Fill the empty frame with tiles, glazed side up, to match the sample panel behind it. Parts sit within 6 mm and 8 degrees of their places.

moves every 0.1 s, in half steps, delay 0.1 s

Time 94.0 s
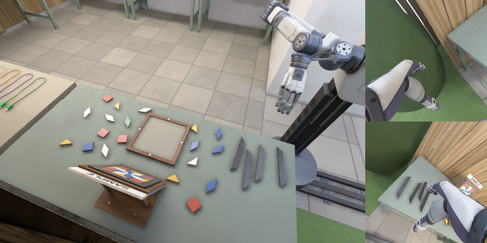C551 R611632389500600500467500406096t515488623i521606624m504606625r487607622l472604602e612587495 L682631307500600500533500594096t515512623i521394624m504394625r487393622l472396602e772599316

hold
B500498501
B500493503
B500487505
B500480508
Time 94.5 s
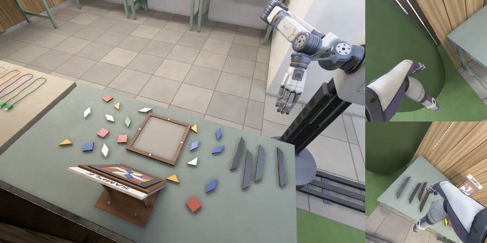C551 R610631389500600500467500406096t515488623i521606624m504606625r487607622l472604602e610587495 L682631307500600500533500594096t515512623i521394624m504394625r487393622l472396602e771599317

B500473511
B499466514
B499461516
B499456518
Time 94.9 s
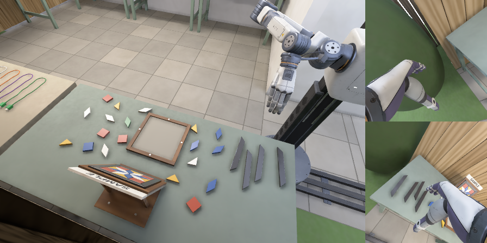C551 R600632389500600500471500404096t515488623i521606624m504606625r487607622l472604602e598587495 L674631310500600500529500596096t515512623i521394624m504394625r487393622l472396602e764599322

B497450520
B496445522
B496441523
B494437525
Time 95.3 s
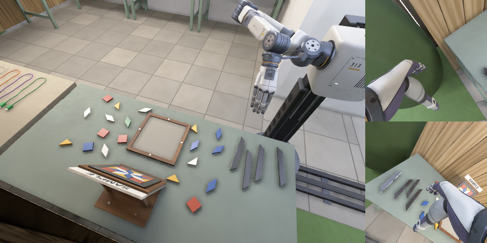C551 R582632389500600500477500403096t515488623i521606624m504606625r487607622l472604602e575587494 L662631315500600500523500597096t515512623i521394624m504394625r487393622l472396602e751599332

B492434527
B491432528
B489431528
B488430528
